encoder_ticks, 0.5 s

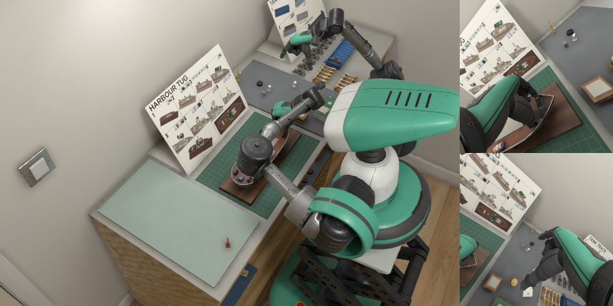R joints 62 71 -8 118 76 -102 30, 467 -345 257, 1 1 -100, 100 -1 1, 72, tips 15 -12 123, 15 105 124, 6 44 74, -9 40 66, -21 39 60. L joints 108 -9 -92 92 59 -93 100, 426 -200 79, 0 0 -100, -100 1 0, 13, tips 16 -26 124, 16 -63 125, 7 -45 63, -10 -43 56, -22 -42 51. Torso joints 172. Base. Camera 26 771 1155, 35 -53 -77, -84 -55 0
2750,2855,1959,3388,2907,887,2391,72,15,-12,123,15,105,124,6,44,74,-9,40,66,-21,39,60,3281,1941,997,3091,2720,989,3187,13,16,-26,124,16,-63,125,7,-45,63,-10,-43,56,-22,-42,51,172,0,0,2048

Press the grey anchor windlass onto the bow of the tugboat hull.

2753,2855,1959,3388,2908,885,2392,72,15,-12,123,15,106,124,6,44,75,-10,40,67,-21,39,60,3284,1941,1003,3097,2725,978,3188,16,16,-24,124,16,-65,125,7,-44,63,-10,-43,56,-22,-42,50,172,0,0,2048
